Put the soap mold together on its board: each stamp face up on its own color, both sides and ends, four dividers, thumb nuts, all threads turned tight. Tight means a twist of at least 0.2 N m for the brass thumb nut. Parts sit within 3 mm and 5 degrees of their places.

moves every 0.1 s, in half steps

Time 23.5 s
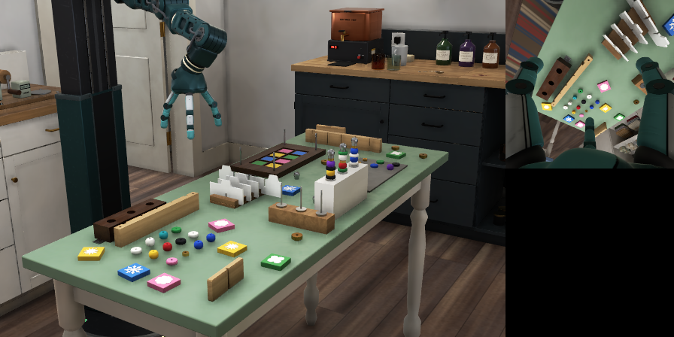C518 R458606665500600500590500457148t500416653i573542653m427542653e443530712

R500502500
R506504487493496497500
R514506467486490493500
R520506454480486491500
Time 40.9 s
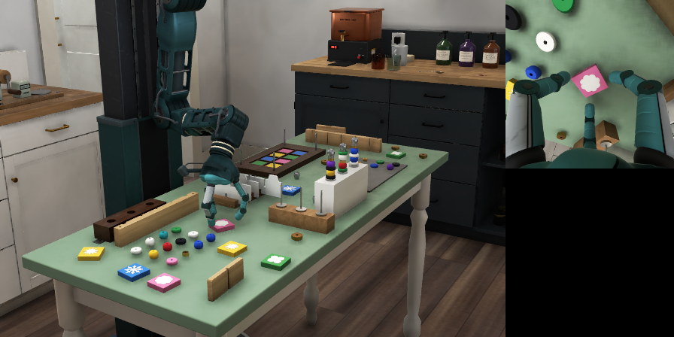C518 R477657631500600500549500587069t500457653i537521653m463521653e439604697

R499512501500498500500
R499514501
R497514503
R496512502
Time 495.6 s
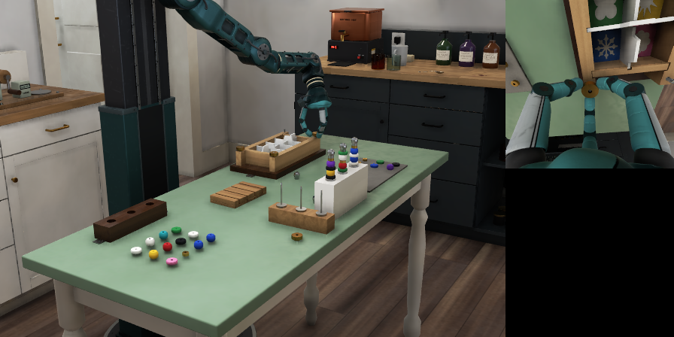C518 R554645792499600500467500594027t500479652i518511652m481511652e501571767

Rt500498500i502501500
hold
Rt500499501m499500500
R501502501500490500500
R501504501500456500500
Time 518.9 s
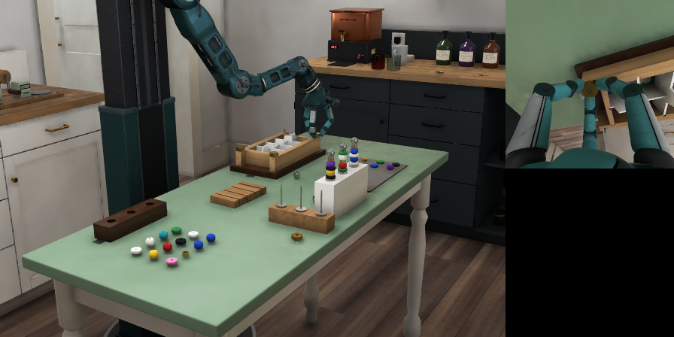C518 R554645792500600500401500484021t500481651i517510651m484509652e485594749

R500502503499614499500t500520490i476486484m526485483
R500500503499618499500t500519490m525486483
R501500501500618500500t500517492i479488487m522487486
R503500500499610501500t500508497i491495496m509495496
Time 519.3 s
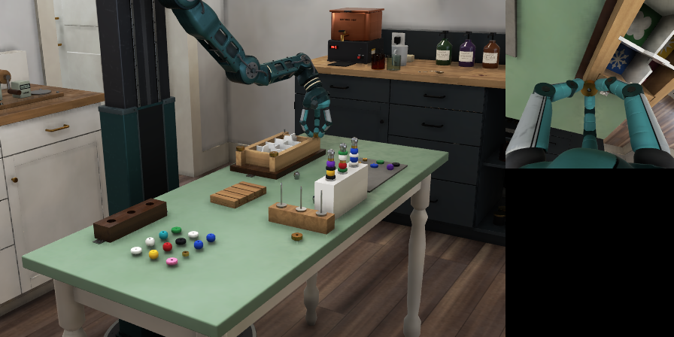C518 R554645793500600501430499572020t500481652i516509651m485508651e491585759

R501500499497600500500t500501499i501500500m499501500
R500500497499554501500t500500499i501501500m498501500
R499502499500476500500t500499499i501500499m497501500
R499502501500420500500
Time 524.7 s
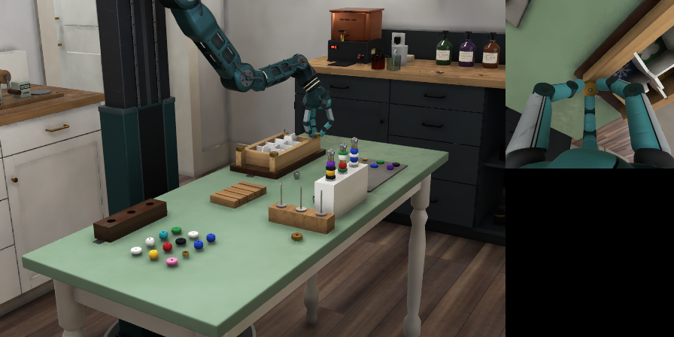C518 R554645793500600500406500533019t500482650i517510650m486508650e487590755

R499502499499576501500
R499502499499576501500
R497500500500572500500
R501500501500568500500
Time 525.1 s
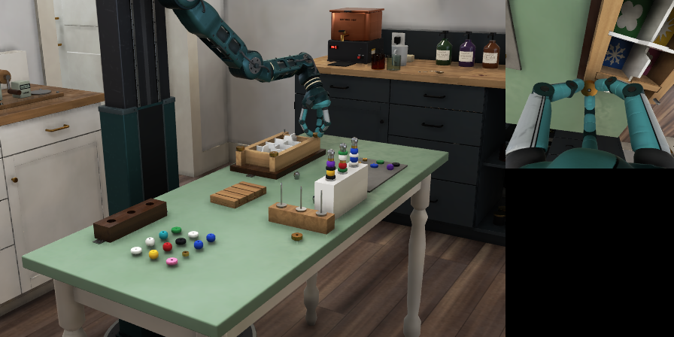C518 R553645793500600500441500581019t500481651i515509650m485508650e494581762

R503502497499560501500
R502502496499550501500i479488486m522487485
R502500496500530500500
Ri477486485m522487485
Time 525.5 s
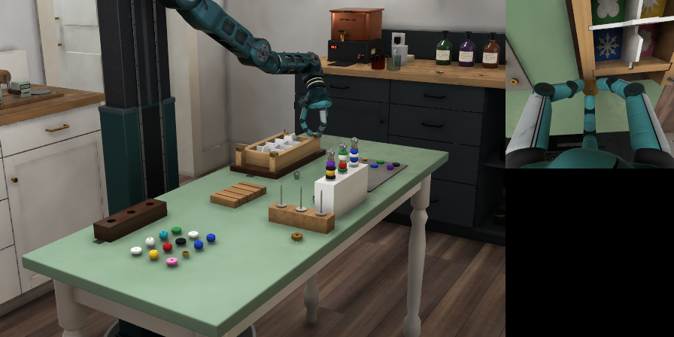C518 R554645792500600500466500594019t500482650i517510650m486508650e500572766

hold
R497502500i475485484m522487485
Rt500513494i481489489m517490490
Rt500505498i493496497m506496497
Rt500499500i501500500m499500500
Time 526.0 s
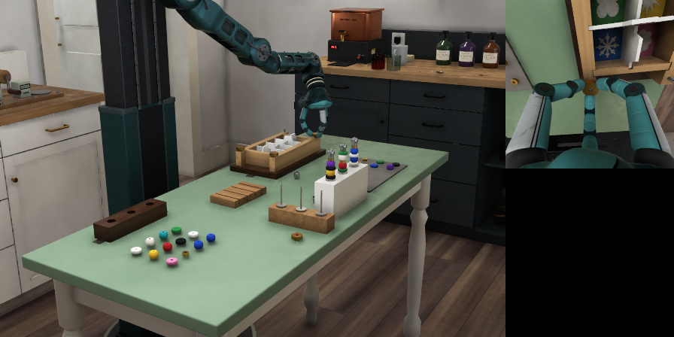C518 R554645792500600500466500594020t500482651i517510651m486508650e500572766

Rt500499500
Rt500498500i501501500m499501500
R499504501t500498500i502501500m499501500
Rt500497499i503502500m498501499
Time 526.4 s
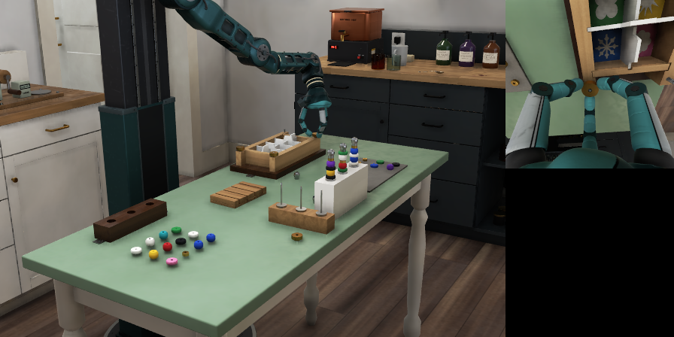C518 R554645792500600500467500594026t500479651i519511651m483510651e500572766

Ri502501500
Rt500499500
Rm498501500
Rt500498502i501501501m496502502
Rt500496501i502501501m496503502
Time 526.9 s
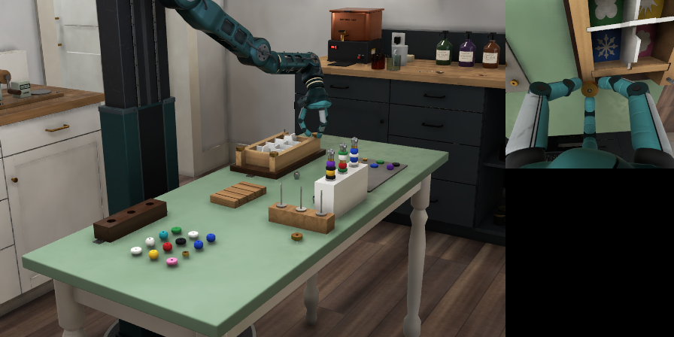C518 R554645792500600500467500594032t500476651i521512651m480512651e500572766

Rt500496501i503501501m496502502
Rt500497501i502501501
hold
Rm499501500
hold
R500500500
R501486499
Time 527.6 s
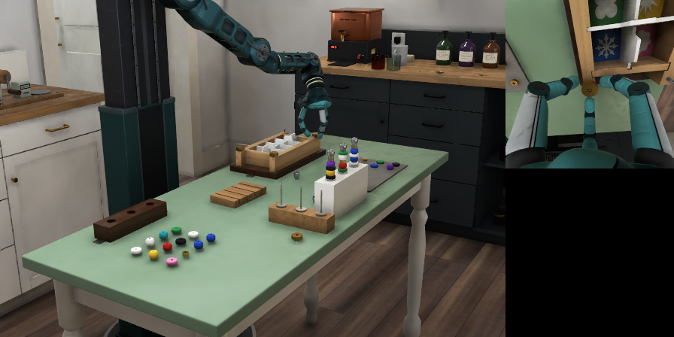C518 R554645792500600500467500594038t500472652i524514652m476514652e500572766

R506474495500502500500t500499500i501501500
R518466475500504500500m499500500
R533466450500504500500
R548470422500506500500
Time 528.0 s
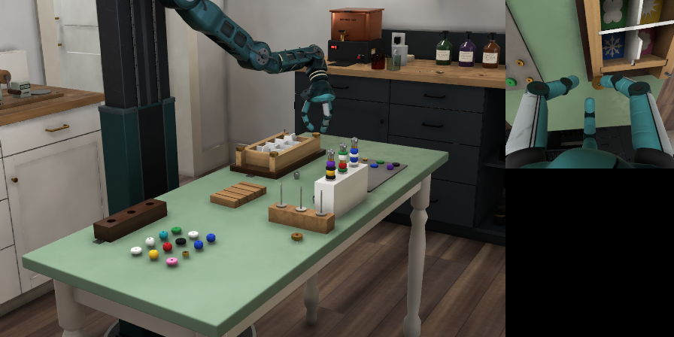C518 R556639789500600500468500595040t500472653i524514652m476514652e501575762

R557472403500508500500
R556472390499510501500
R551472384499510501500
R545472381500510500500
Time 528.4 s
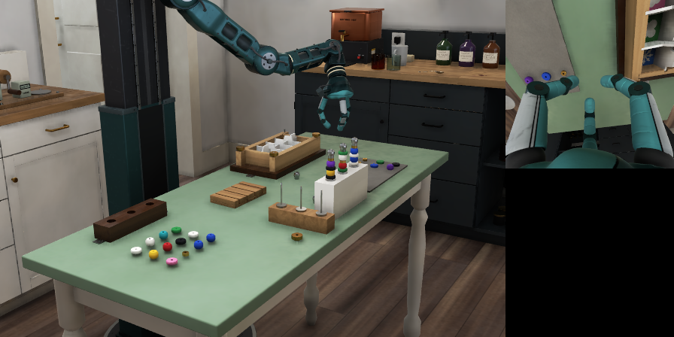C518 R570631763499600500475500597040t500472653i525514652m476514652e507576750

R538472380500510500500
R533472379499510499500
R526472378499508499500
R519474376500508500500
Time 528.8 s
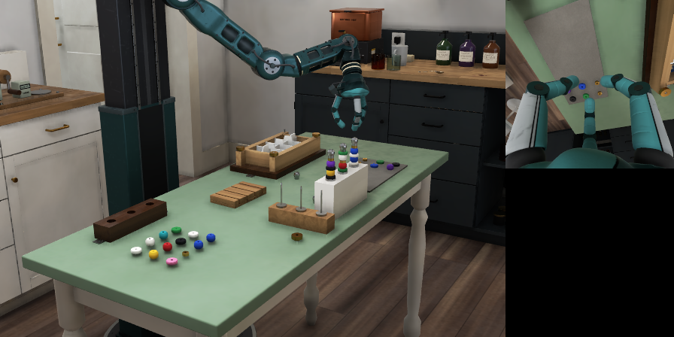C518 R576625740499600500482500598040t500472653i525514652m476514652e511578737

R512474374500510500500
R506472374499510499500
R499472373497510500500
R492472374499510501500
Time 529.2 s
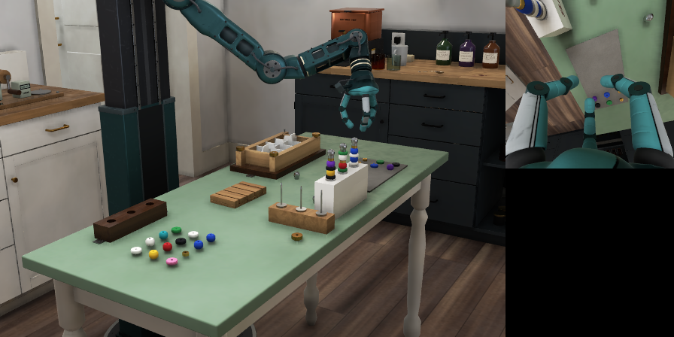C518 R578618709499600500490500599040t500472653i525514652m476514652e513578723

R486472376500508500500
R479474378499508499500
R472478376499510499500
R465488377500510500500
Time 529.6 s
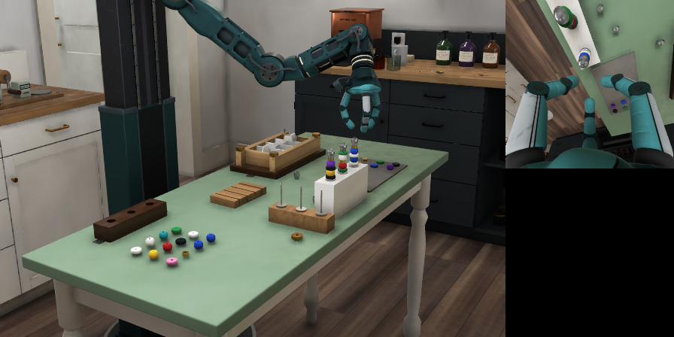C518 R575612685500600500496500600040t500472653i525514652m476514652e512578709

R458496378499510501500
R452502381499510501500
R446502383500510500500
R438504386499508499500
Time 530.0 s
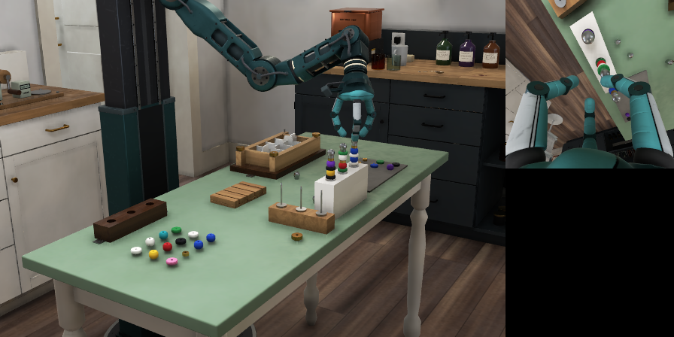C518 R563611655499600501504499600040t500472653i525514652m476514652e508579696

R433508390499508499500
R431528400499510501500
R430552407499510501500
R429568415500508500500
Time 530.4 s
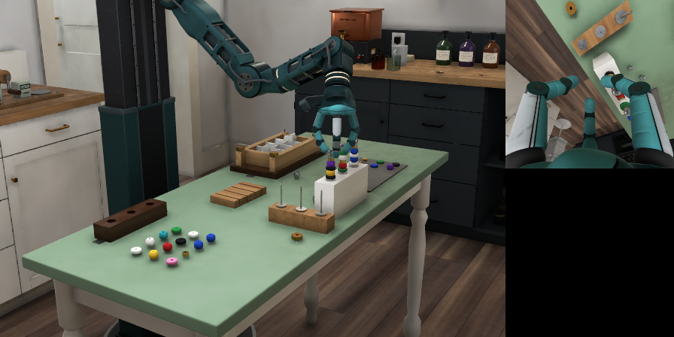C518 R548617632499600500511500599040t500472653i525514652m476514652e499581685

R428574422499508499500
R429580430499508499500
R433584437497506500500
R446586454499504501500
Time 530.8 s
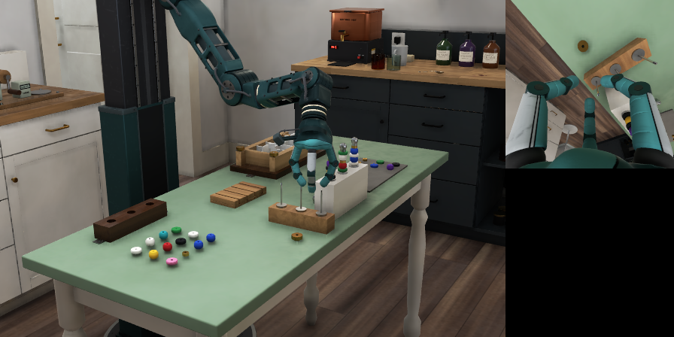C518 R533634617500600500516500599040t500472653i525514652m476514652e489585680

R460584469500504500500
R473572476
R479558484497502500500
R488540490
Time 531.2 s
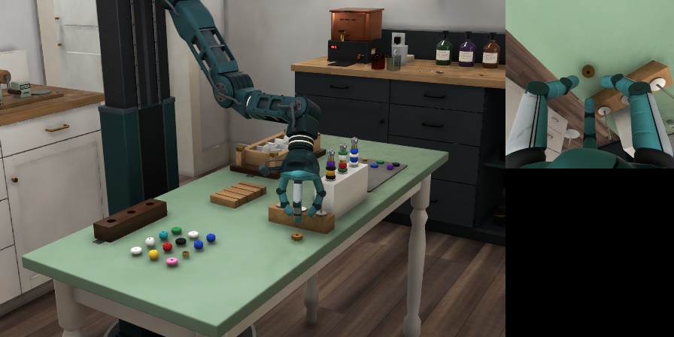C518 R526649611500600500518500598040t500472653i525514652m476514652e486586677

R493526496
R497512497
hold
hold
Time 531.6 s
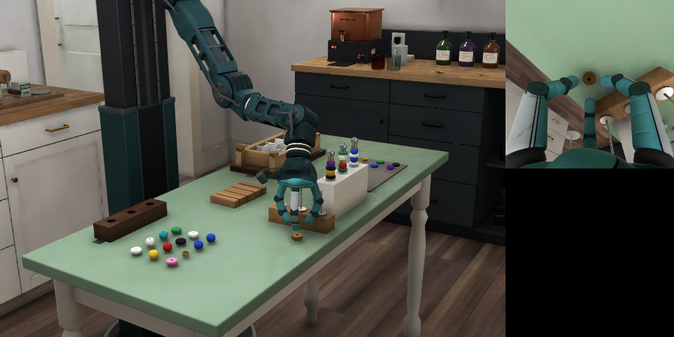C518 R525653610500600500519500598040t500472653i525514652m476514652e485586677

hold
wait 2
R501512499
R500522497
R500528497
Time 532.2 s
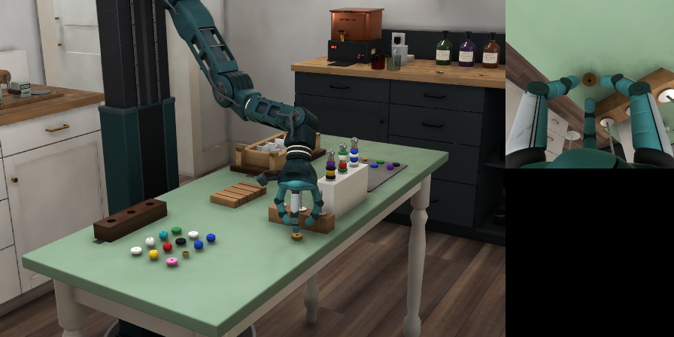C518 R525655610499600500519500598040t500472653i525514652m476514652e486585677

R501530499
R500528500501500499500
R500524500t500503500i498499500m502499500
R500518500t500505500i496498500m504498500
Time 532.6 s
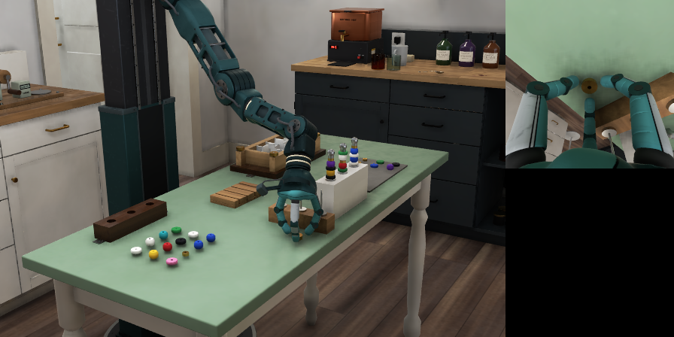C518 R525660610500600501518499598040t500472653i525514652m476514652e487583675

R501512499t500505500
R501508499t500505500i496498500m504498500
Rt500505500i496498500m504498500
Rt500505500i496498500m504498500
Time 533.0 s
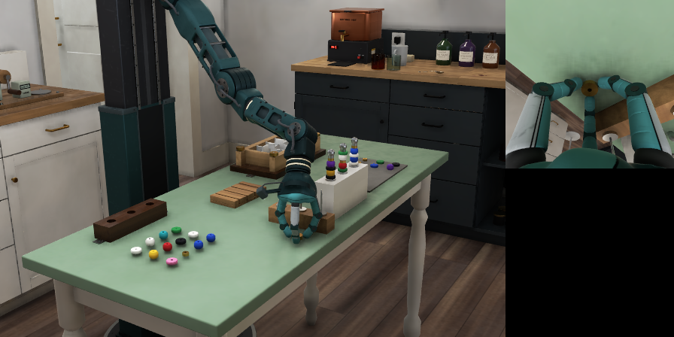C518 R525662610500600501519499598029t500479653i520512652m480511652e487583674

Rt500505500i496498500m504498500
Rt500505500i496497500m504498500
Rt500501500i499499500m501500500
Rt500504498i495497497m505497497
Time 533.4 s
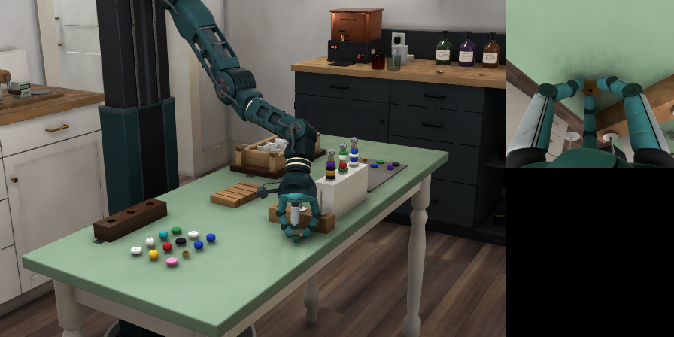C518 R525661610500600500519500598023t500482653i518510653m482510653e487583674

Rt500507496i490494495m509495495
Rt500509495i488493494m511494494
hold
R500502497
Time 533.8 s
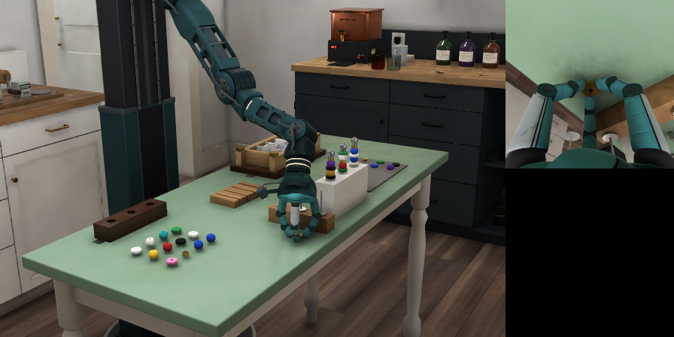C518 R525662610500600501519499598021t500483652i517510652m484509652e487583675

hold
hold
hold
R501486499
R504468502
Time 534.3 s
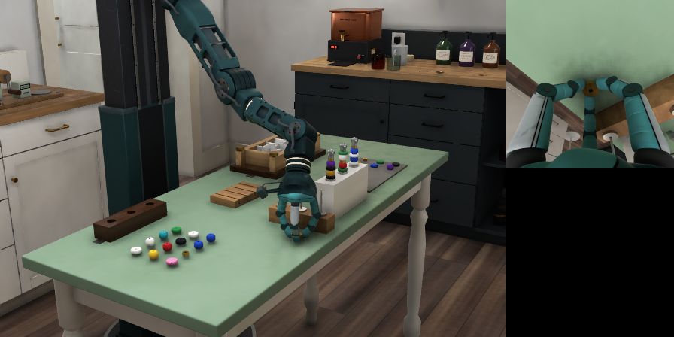C518 R525660610500600500519500598021t500483652i517510652m484509652e487583675

R511448509500496500500
R521430516500492500500
R530410524500490500500
R540398534501486501500
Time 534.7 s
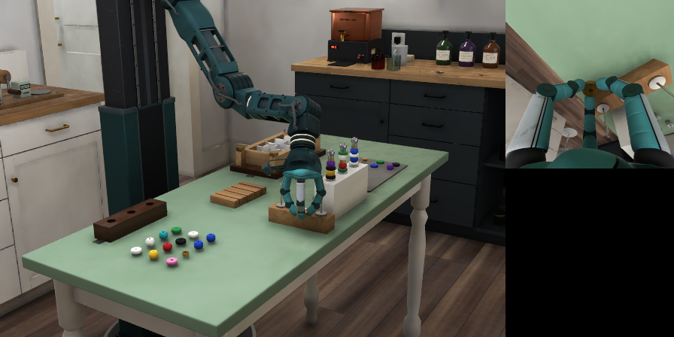C518 R529645613500600500514500599021t500483652i517510652m484509652e486587679

R551398546500480500500
R563406559500474500500
R568418570501472501500
R571424579501470501500
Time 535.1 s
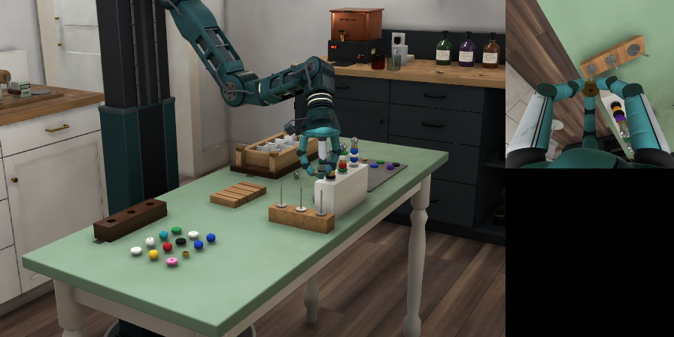C518 R539626623500600500499500600021t500483652i517510652m484509651e492586684

R569432586500468500500
R569442592500466500500
R566466600503464500500
R564488607503462500500
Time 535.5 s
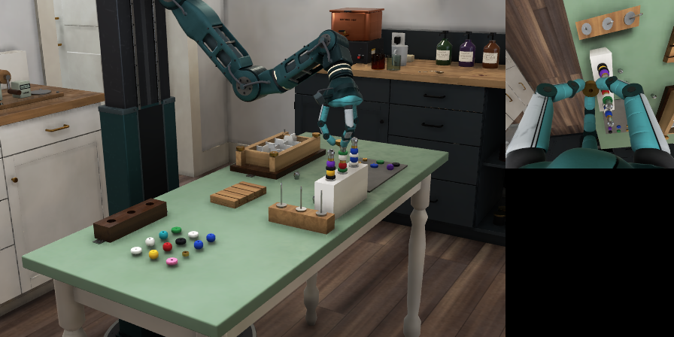C518 R556611646500600500470500596021t500483652i517510652m484509651e500584692

R560498614500462500500t500507497i488493494m509495496
R554500619500462500500
R545502622501462499500
R541504623501460499500
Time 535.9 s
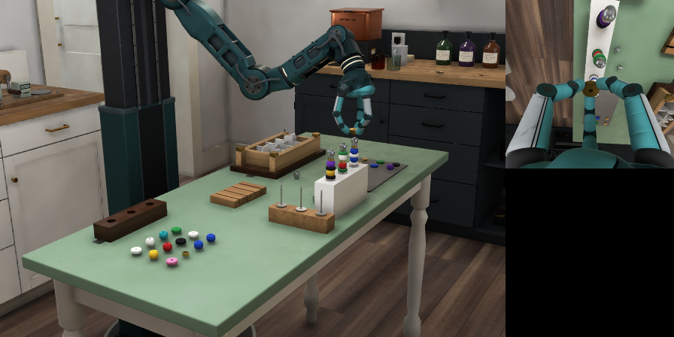C518 R568611672500600500444500583021t500483652i517510652m484509652e503586704

R534510624500460500500
R527518625500462500500
R518524625503462500500
R511526626503462500500
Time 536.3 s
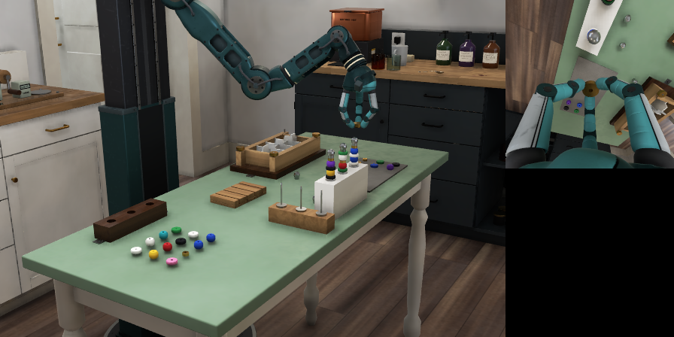C518 R574614699500600499422500563021t500483652i517510652m484509652e502588716

R504524627501462499500
R498524627501462499500
R490526627500460500500
R483526625500460500500
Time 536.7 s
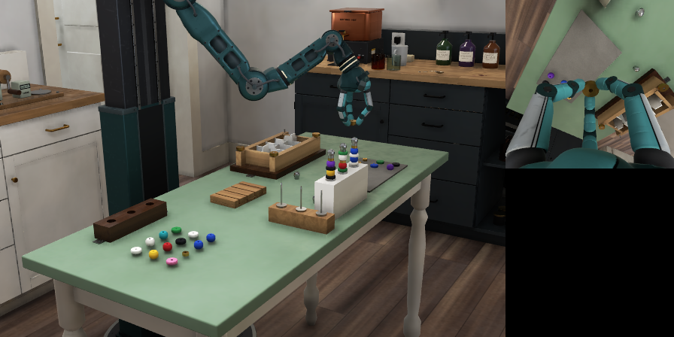C518 R574619728500600499407500537021t500483652i517510652m484509652e498591727

R474528625503460500500
R469526625503460500500
R462526620500460500500
R456526617500462500500
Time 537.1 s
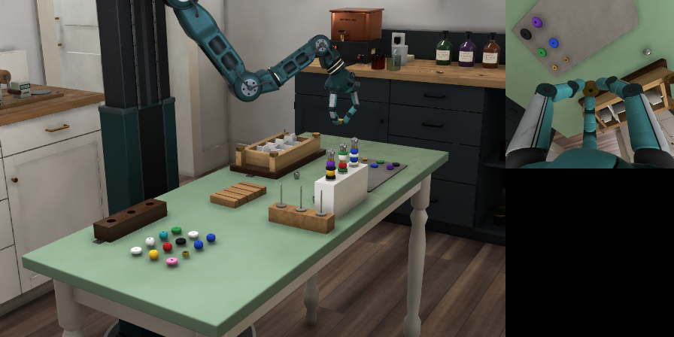C518 R568624752500600499401500511021t500483652i517510652m484509652e492594736

R449528616503460500500m510496496
R442528614503460500500m510496496
R435526610500460500500m510496496
R428526605500460500500m510496496
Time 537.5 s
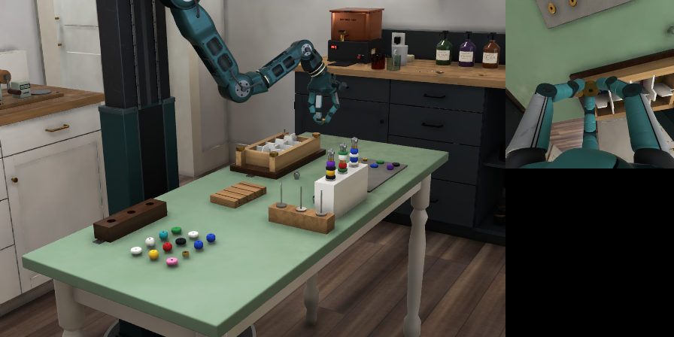C518 R557629777500600499402500481021t500483652i517510652m484509652e485596743

R424526601503460500500i488493493m510496495
R420526593501460501500m510496495
R424524582501464501500m510496496
R431522567503470500500i488493494m510496496
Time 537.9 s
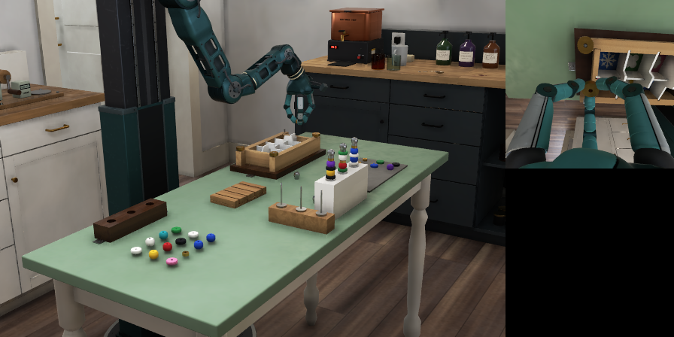C518 R538635801500600499414500449021t500483652i517510652m484509652e477598748

R443520550503474500500m510496496
R455520537501480501500m510496495
R472520523500488500500m510496495
R487518512m510496495
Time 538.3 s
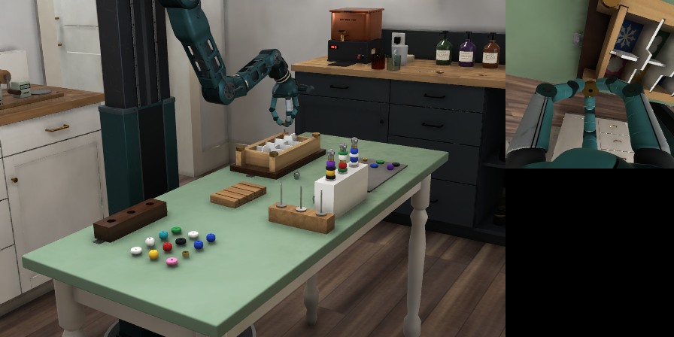C518 R528639809501600500423500437021t500483652i517510652m484509652e473599749

R496512504m510496496
R500506500501500501500m510496496
Rm510496496
Rm510496495
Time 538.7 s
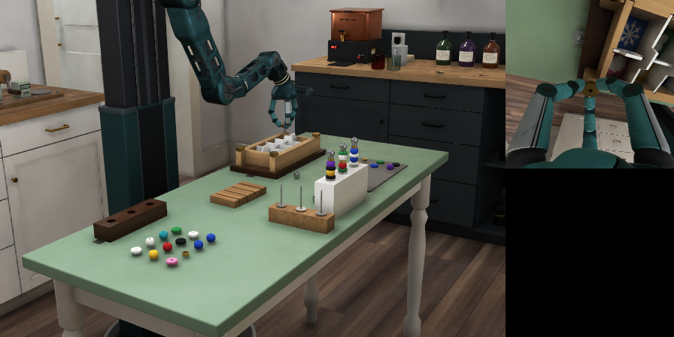C518 R527641810500600500423500436021t500483652i517510652m484509652e472599749

Rm510496495
Rm510496495
R499500501m510496496
Rm510496496
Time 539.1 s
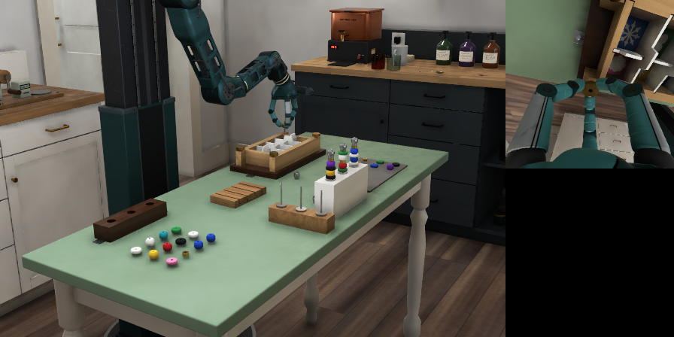C518 R527641810500600500423500436021t500483652i517510652m484509652e472599749

Rm510496496
Rm510496495
Ri489493494m510496495
Rm510496495
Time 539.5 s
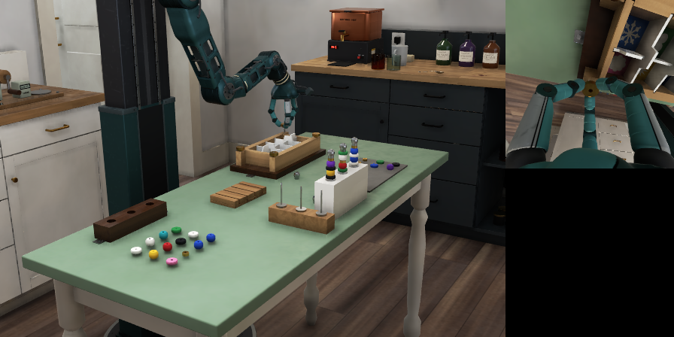C518 R527640810500600500423500436021t500483652i517510652m484509652e472599749

Rm510496496
Rm510496496
Rm510496496
Rm510496496
Rm510496495
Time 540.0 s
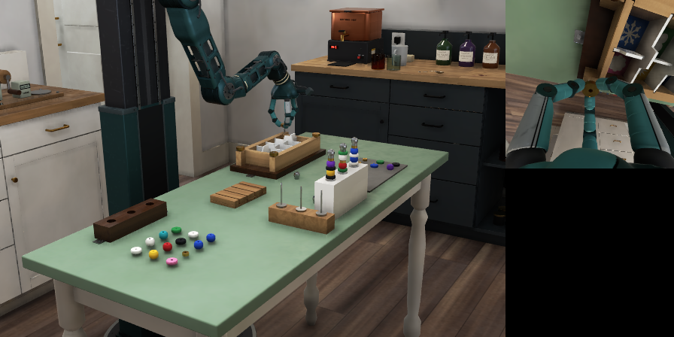C518 R527641810500600500423500436021t500483652i517510652m484509652e472599749

Rm510496495
Rm510496495
Rm510496496
R500506503m510496496
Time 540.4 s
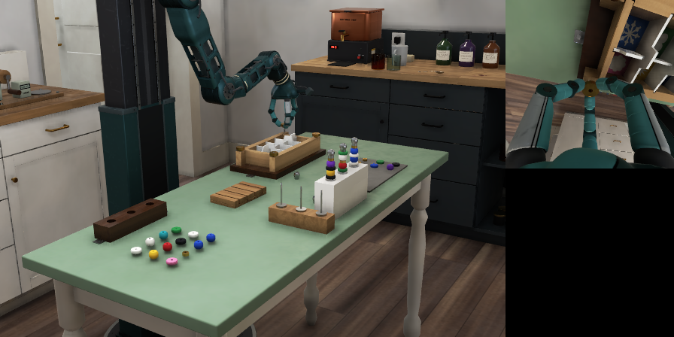C518 R527641810500600500423500436021t500483652i517510652m484509651e472599749

R500510506499498501500m510496496
R500512503m510496495
R500514500m510496495
R500514500m510496495
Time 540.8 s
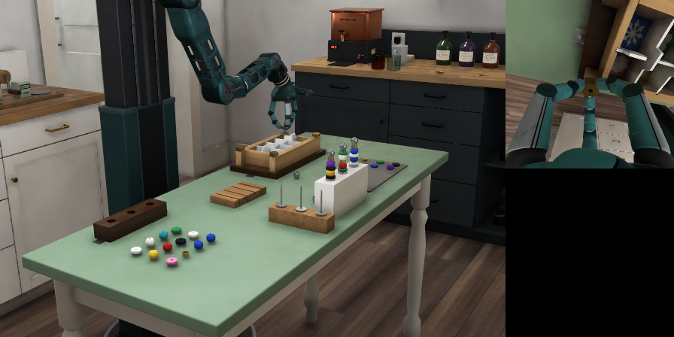C518 R527643811499600500423499436021t500483652i517510652m484509652e472599749

R500512500m510496496
R500512500m510496496
R500510500m510496496
Ri489493494m510496495
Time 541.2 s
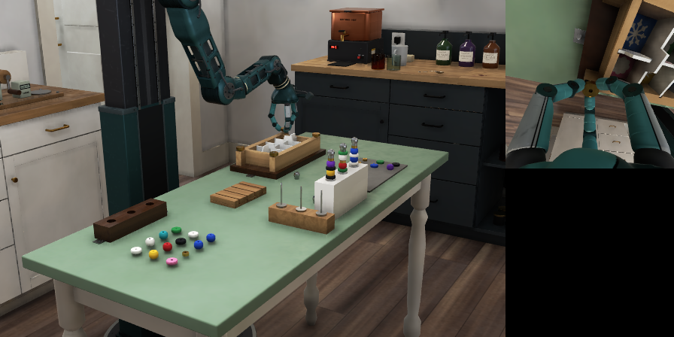C518 R527645811499600500423499436021t500483652i517510652m484509652e472599749

Rm510496495
Rm510496495
R500504500m510496496
R500504500500518500500t500510496i485491492m513494494
R500502497500560500500t500511495i484490491m515494493
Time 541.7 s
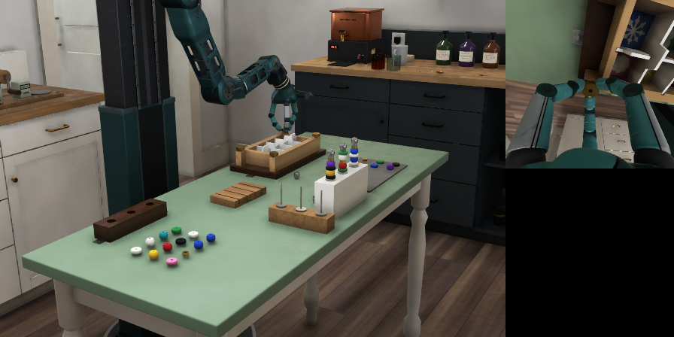C518 R527645811499600500417499445021t500483652i517510652m484509651e472599750

R500502497499598499500i484490491m515493493
R499502499499614499500m515493493
R499502499500616500500i484490491m515493493
R499502499500618500500m515494493
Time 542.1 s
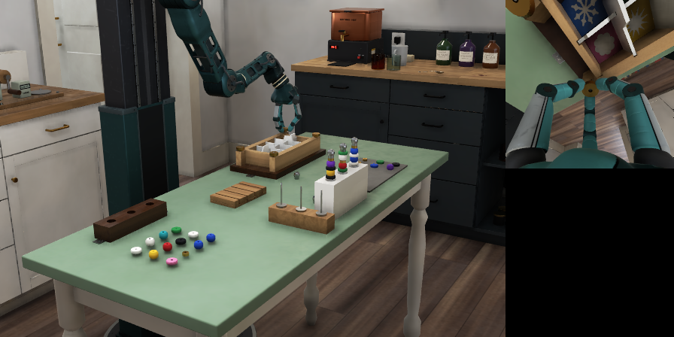C518 R527645810500600501403499525020t500483652i517510651m484509652e473595758

R499502499499618501500t500507497i490494495m509496496
R497502500499614501500t500501499i498499499m502499499
R497502500497578500500t500499500i501500500m499500500
R499504501497490500500t500499500i501501500m499501500
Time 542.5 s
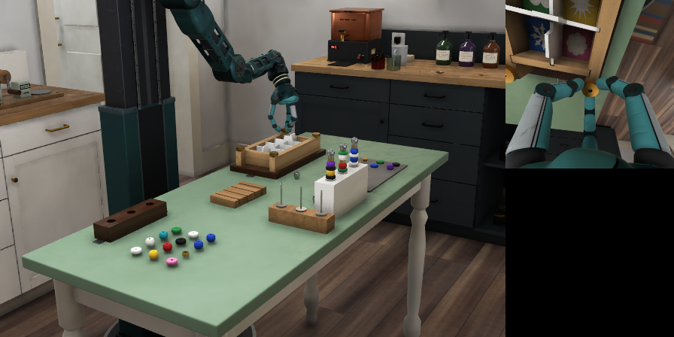C518 R527645810500600500438500578023t500481652i518510652m483510652e480585769

R499504501499418501500t500498500i502501500m499501500
R499502499501388501500t500498500m498501500
R499502499503382500500m499501500
R501502499501382499500
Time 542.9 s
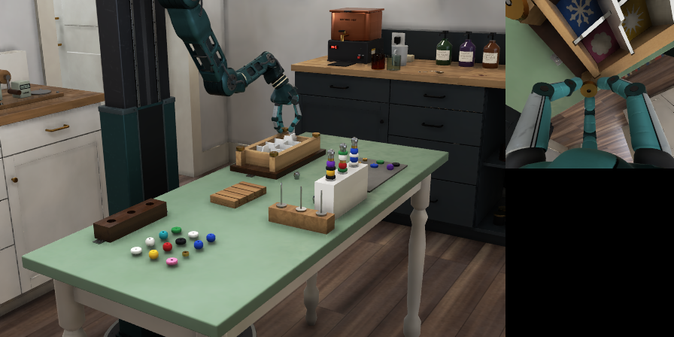C518 R527645810499600500400499507028t500478653i519511652m481511652e474594759

R503502500501384499500i497498501m503498501
R500502500500386500500
R501502499501424499500
R501502499501510499500t500504499i496498498m504498498
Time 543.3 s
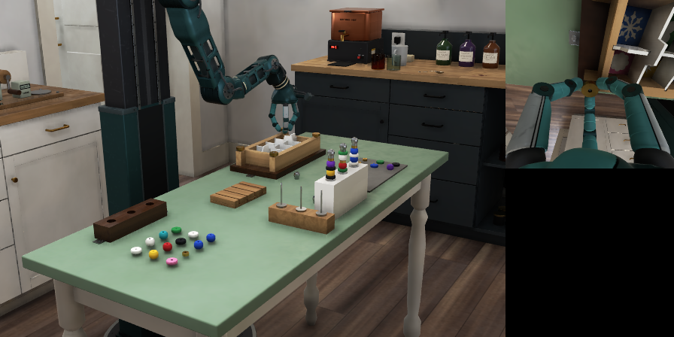C518 R527645810500600500416500446025t500478652i518510653m483510653e472599750

R501504499500582500500t500509496i490494494m510494494
R500504500499610501500t500513494i485491491m516491490
R500502500499616499500i486492492
R501500501499618499500
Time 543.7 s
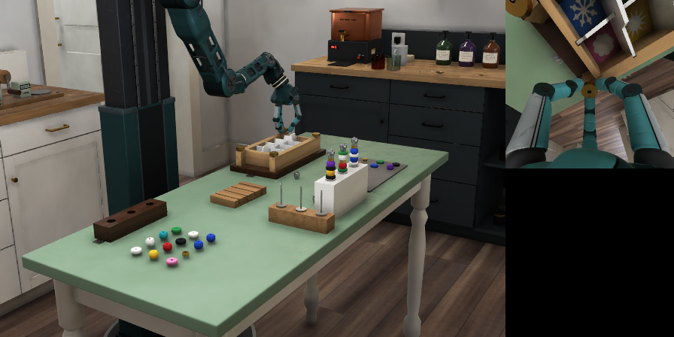C518 R527645810499600500401499514021t500481651i516509651m484509652e473595758

R501500501500618500500t500507497i492495496m509495495
R501500501500616500500t500501500i499499500m502499500
R501500501499578499500t500499500i501500500m499500500
R501500501500490500500t500498500i501501500m499501500
